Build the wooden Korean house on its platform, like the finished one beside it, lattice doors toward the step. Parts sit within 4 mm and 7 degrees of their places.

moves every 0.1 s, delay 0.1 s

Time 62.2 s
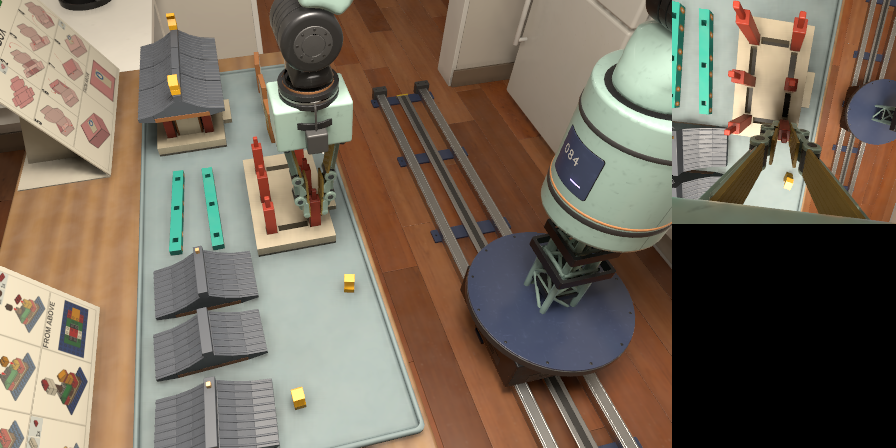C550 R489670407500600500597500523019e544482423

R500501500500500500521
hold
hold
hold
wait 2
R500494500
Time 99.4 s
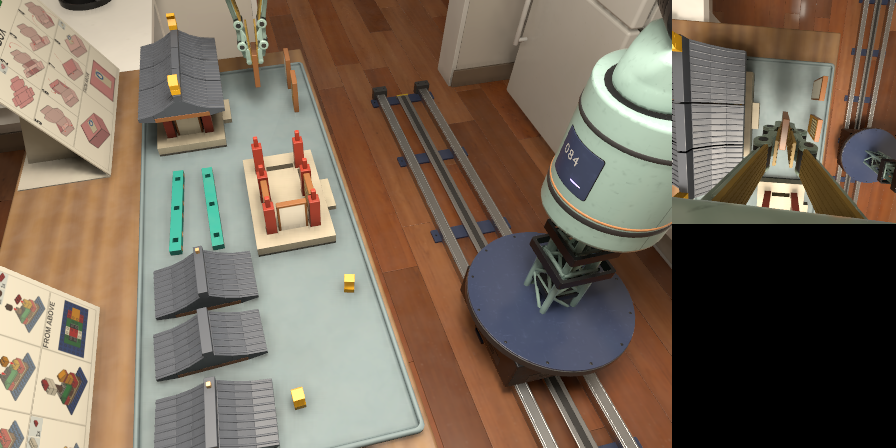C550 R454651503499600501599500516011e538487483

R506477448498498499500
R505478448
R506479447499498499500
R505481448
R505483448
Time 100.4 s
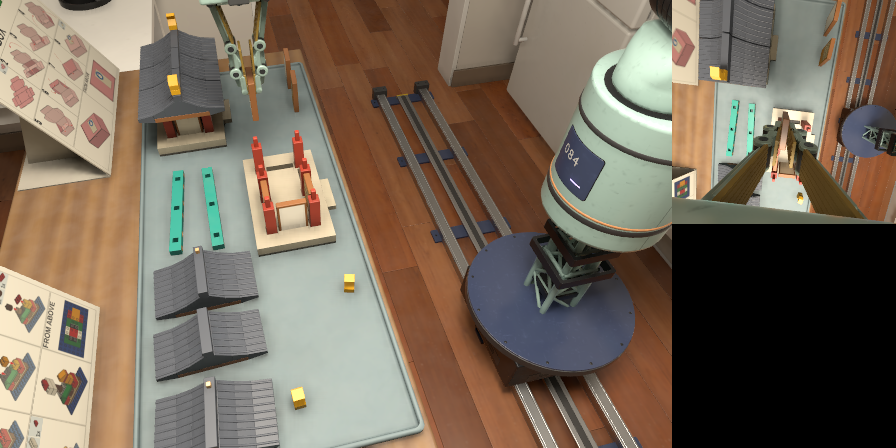C550 R460633447500600501598500521011e551472451

R503507466
R502514477
R501523488
R500531495
R500538500
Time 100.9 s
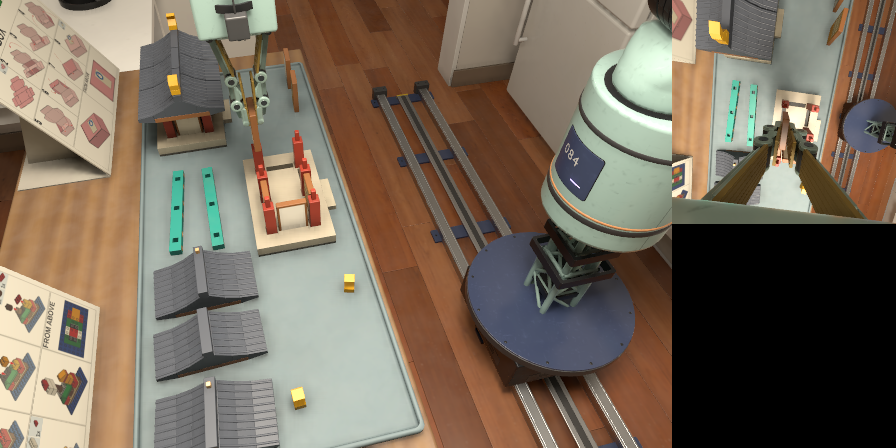C550 R462640433501600501597499523011e548475442

R500543501499500501500
R500542500
R500538500
R500529500
R501517500
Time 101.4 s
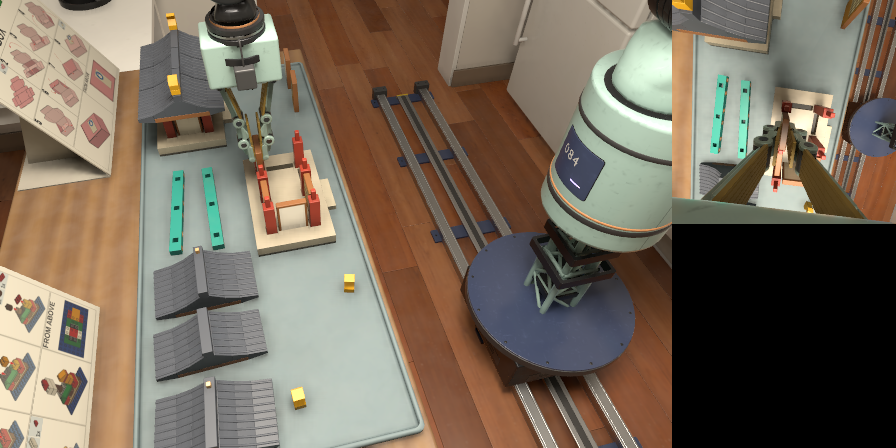C550 R462662433501600500597499523011e537485441

R501507500
R500502500
hold
hold
hold
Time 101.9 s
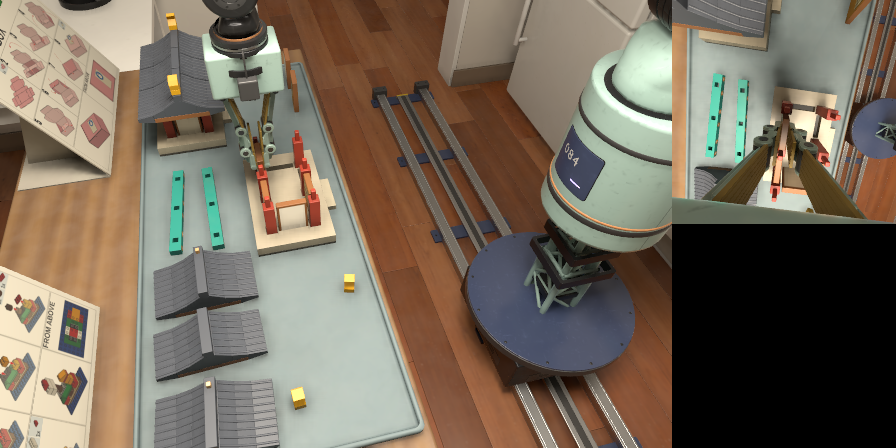C550 R462665433500600500597500523011e535488441

R500501500
R501502500
R501504500
R500505500
R500506500
R500506500
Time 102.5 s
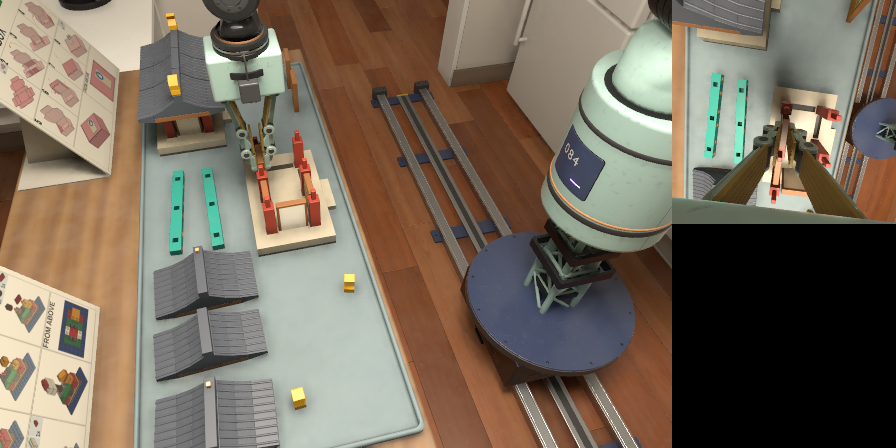C550 R462666433500600500597500523011e534489441

R500506500
R500505500
R500505500
R500505500
R500504500
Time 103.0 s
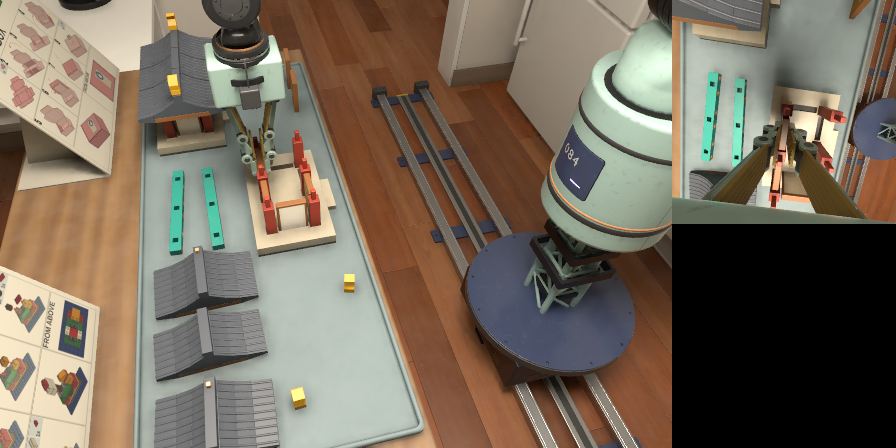C550 R462669433500600500597500523011e532490441

R500502500
hold
hold
R500500500500500500521
hold
hold
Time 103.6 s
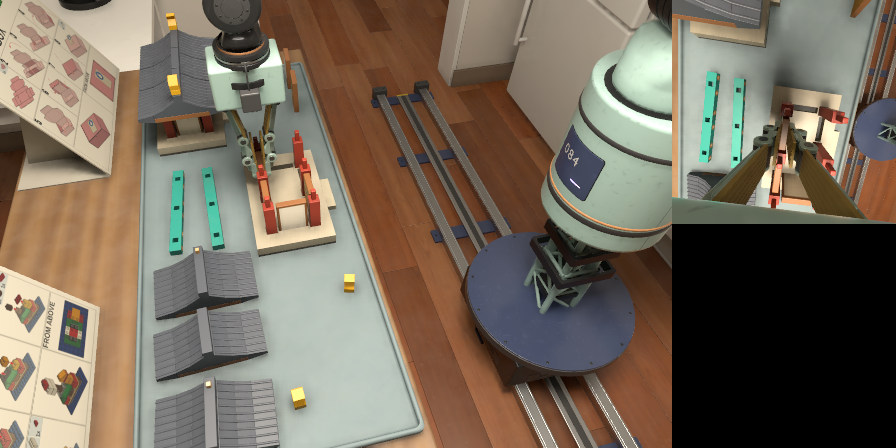C550 R462671433500600500597500523011e532491441

hold
hold
hold
R500495500
R500485500
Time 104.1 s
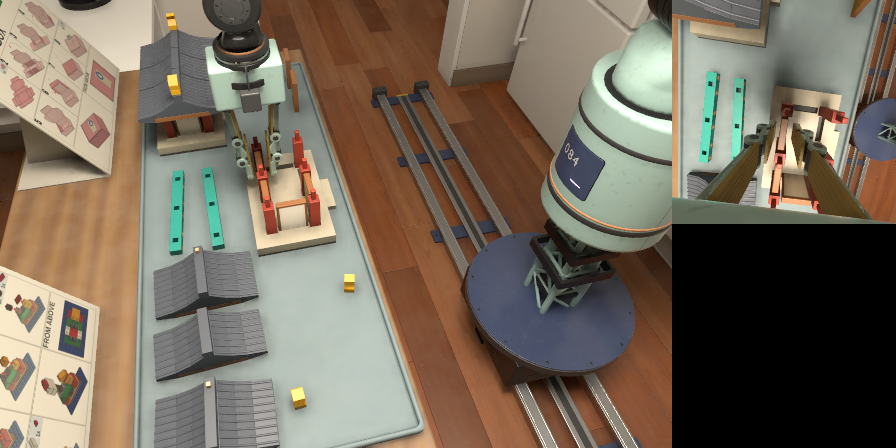C550 R462671433500600500597500523032e532491441

R500476500
R500471500
R501471504
R502472511
R504478521
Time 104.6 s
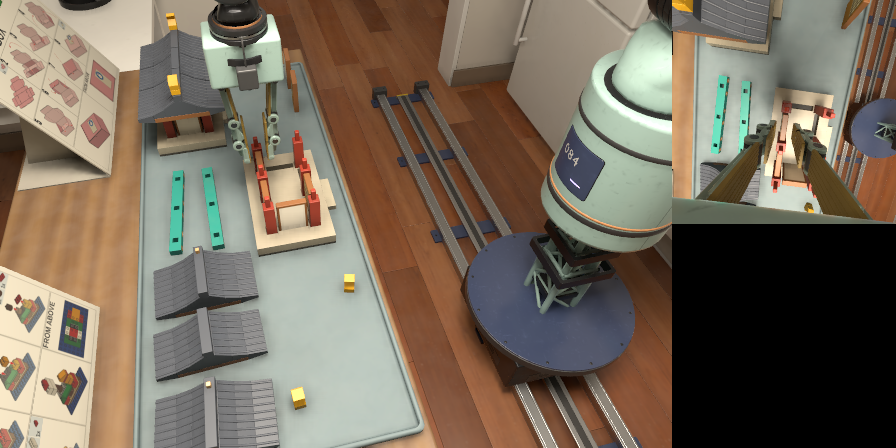C550 R462658434499600500597500523032e539484442

R506484532500501499500
R507490539
R507494541500501500500
R507499541500501500504
R507502541501502499500
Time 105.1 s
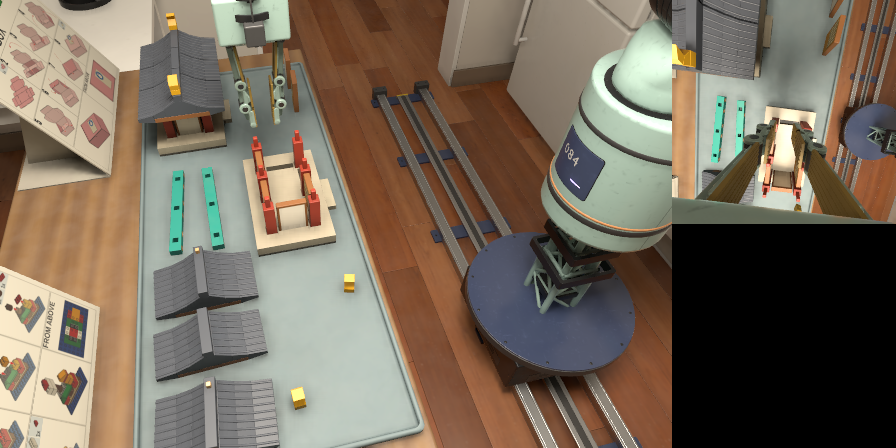C550 R465650450499600499598501522032e544478452

R507505541
R507506541
R507508541501501500500
R507509541
R508510541501501500500
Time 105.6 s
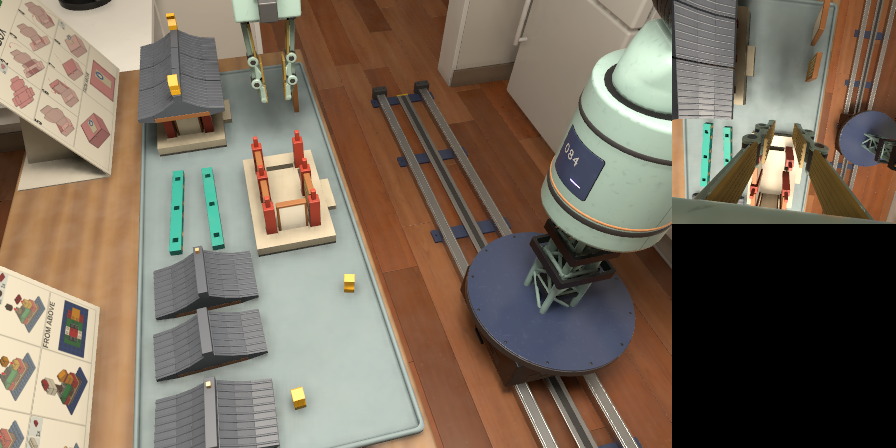C550 R468653473500600499598500519036e544478465

R507510541501502500500
R507510541
R507509541502501500500
R507508539502501500500
R506507534
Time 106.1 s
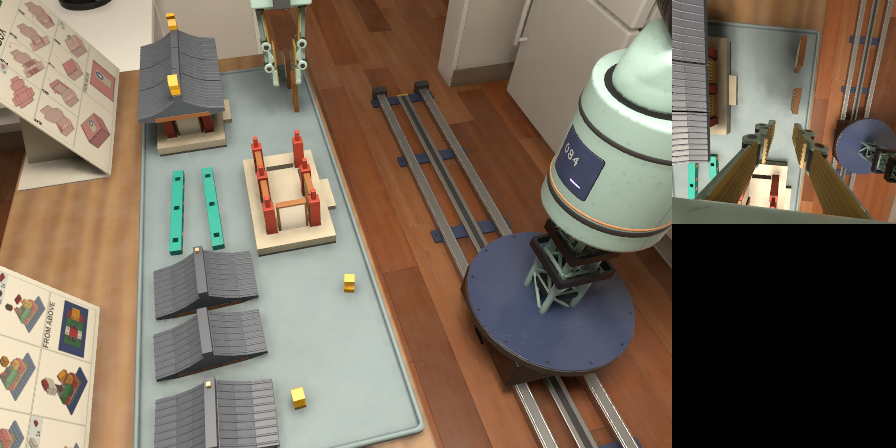C550 R472658495500600499599500517036e544481479

R504506526
R503504518501501500500
R502501510
hold
hold
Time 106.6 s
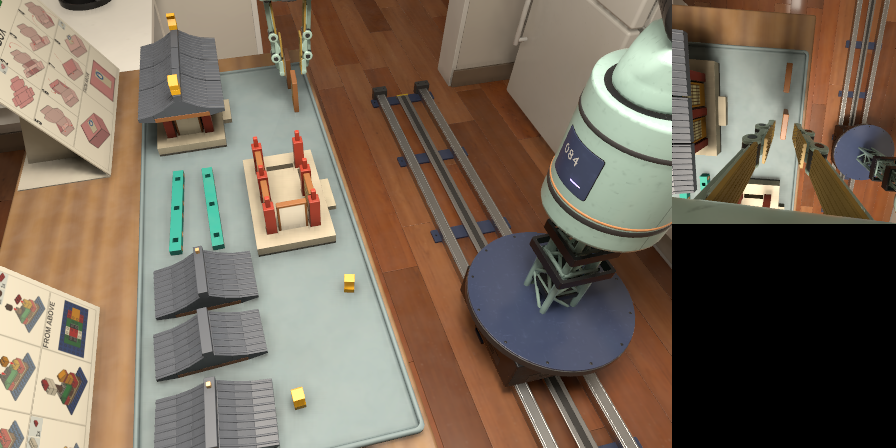C550 R474661508500600499599500516036e544483487

hold
hold
R500505500
R500510499
R501517499
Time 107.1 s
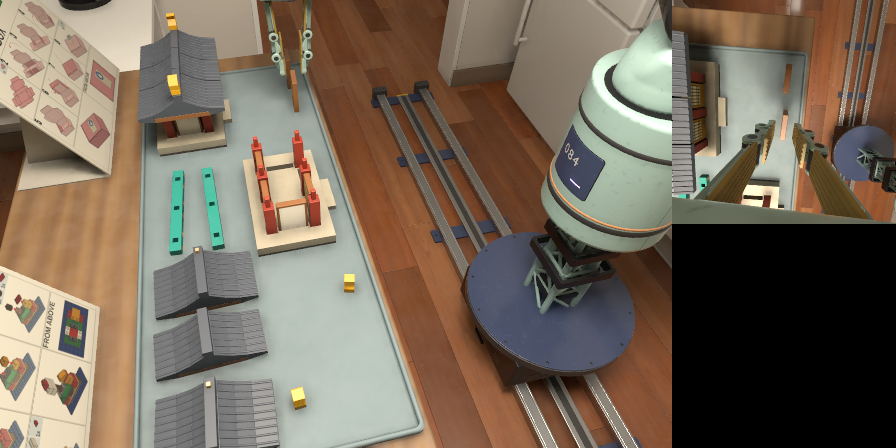C550 R474661508500600500599500516036e544483487

R501520499
R500519500
R500515499
R500510500
R500507500
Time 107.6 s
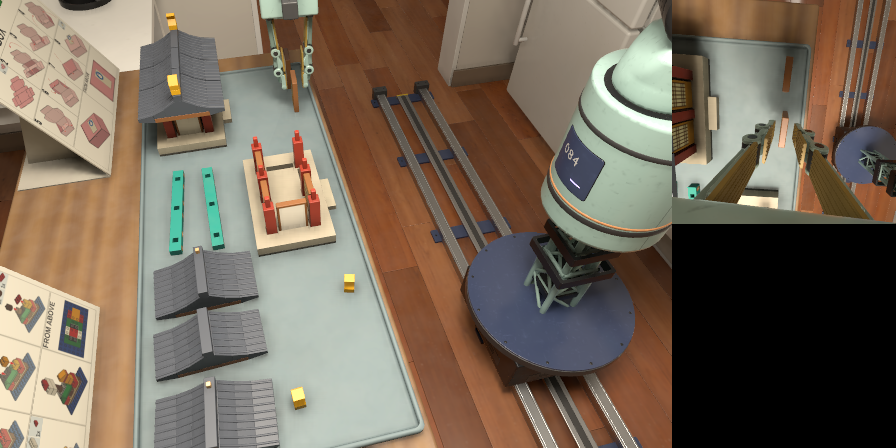C550 R475671507500600500599500516036e538489488

hold
hold
R500500500500500500464
hold
hold
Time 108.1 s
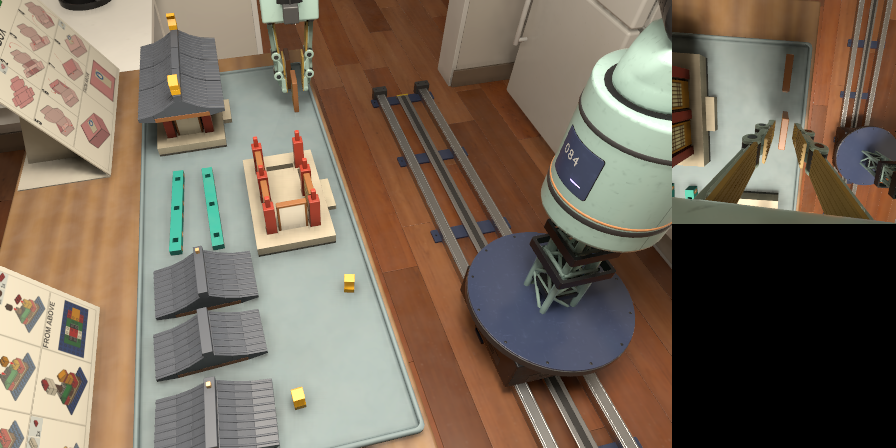C550 R475672507500600500599500516036e538489489

hold
hold
hold
R500498500
R500488500
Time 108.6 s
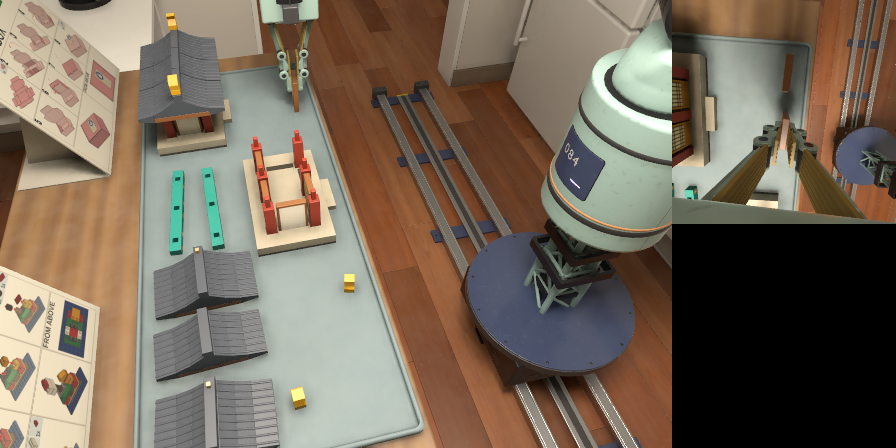C550 R475672507500600500599500516011e538489489

R500477499
R501471492
R501470484
R503470472
R504469462500499499500
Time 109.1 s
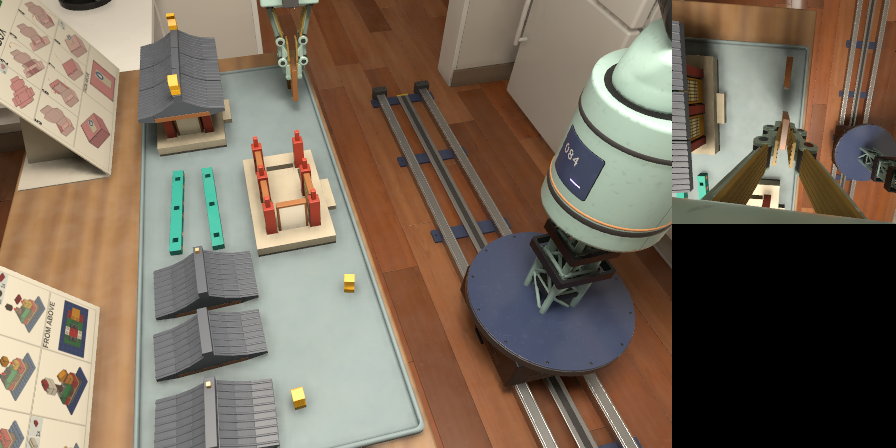C550 R475661504499600500599501516011e544482485

R505470457500498499500
R505471456
R504473457499498499500
R504474456
R505476456498499499500
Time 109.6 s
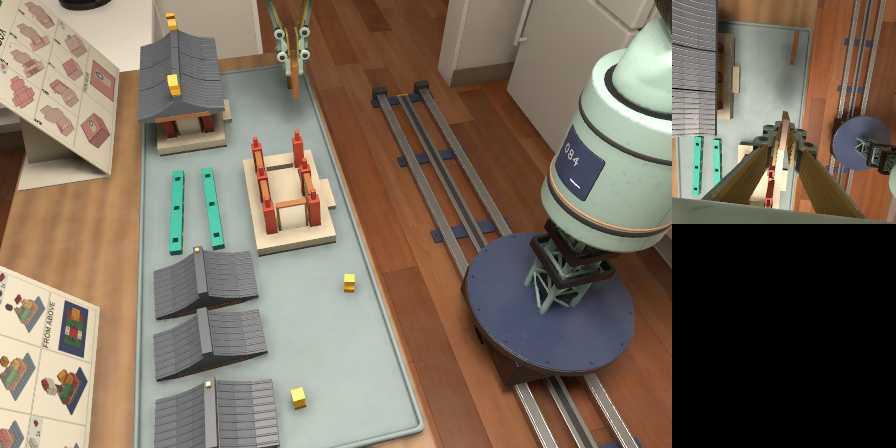C550 R478645482499600502598501518011e554470469

R504478457498499499500
R504483457498498499500
R504487456
R504491456
R504495457499498500500
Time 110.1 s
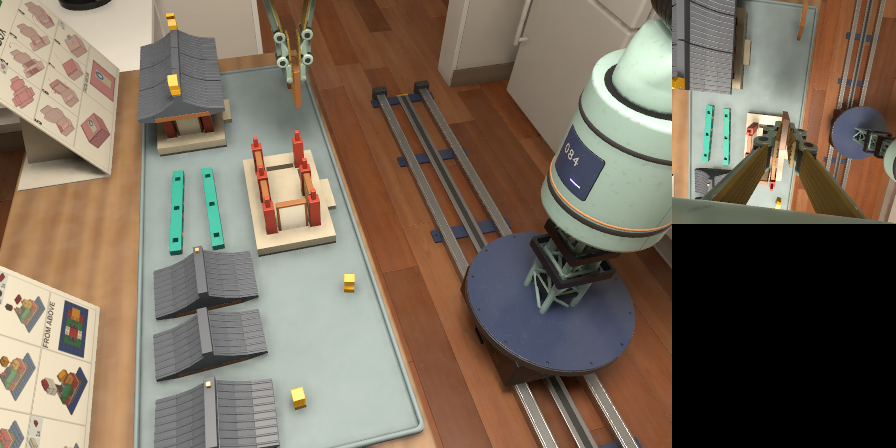C550 R480634458500600501598500520011e562464456

R504500461
R503506467
R502513477498499499500
R501519485
R500528494
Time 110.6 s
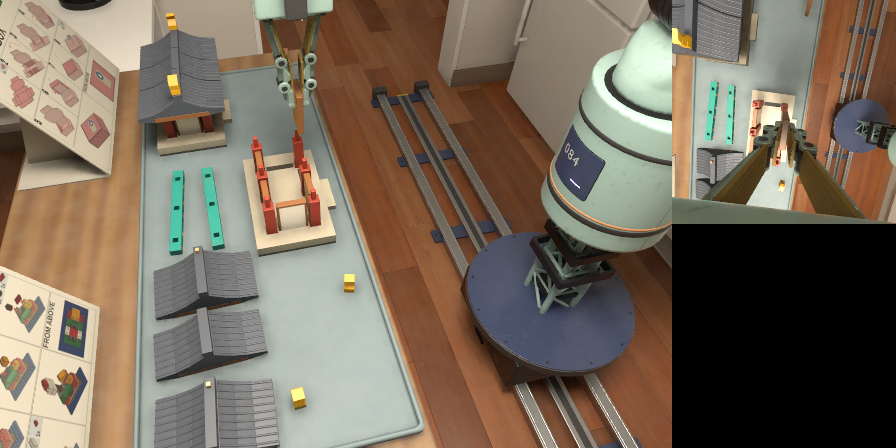C550 R482635439500600502597500523011e562464445

R500535498
R500541500
R501540500
R500537501
R500533501
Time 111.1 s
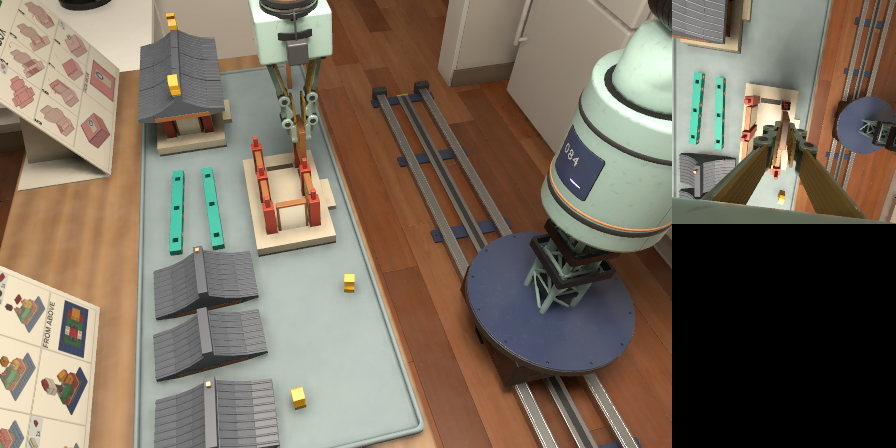C550 R482654438501600500597499523011e550473444

R500522500
R500512500
R501504500
hold
hold
